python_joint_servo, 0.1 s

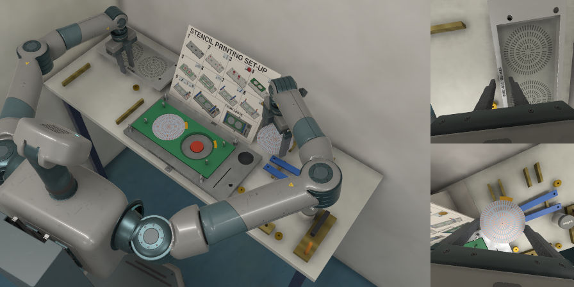R joints 104 49 -105 94 -82 85 -95, 642 -338 132, 1 -1 -100, -66 -75 0, 127. L joints 88 37 -94 58 -89 84 -79, 761 377 38, 0 0 -100, 98 -18 0, 38. Torso joints 683. Base. Camera -203 -545 1339, 50 26 -83, 46 -89 0
right.servo_j([1.818, 0.858, -1.825, 1.639, -1.429, 1.489, -1.666])
right.gripper.move(0.127)
left.servo_j([1.534, 0.640, -1.645, 1.012, -1.545, 1.472, -1.383])
left.gripper.move(0.038)
torso.move(0.683)
base.move(0.000, 0.000, 0.000)

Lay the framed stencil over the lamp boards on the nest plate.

right.servo_j([1.832, 0.776, -1.829, 1.770, -1.410, 1.458, -1.391])
right.gripper.move(0.122)
left.servo_j([1.532, 0.640, -1.645, 1.010, -1.545, 1.471, -1.386])
left.gripper.move(0.008)
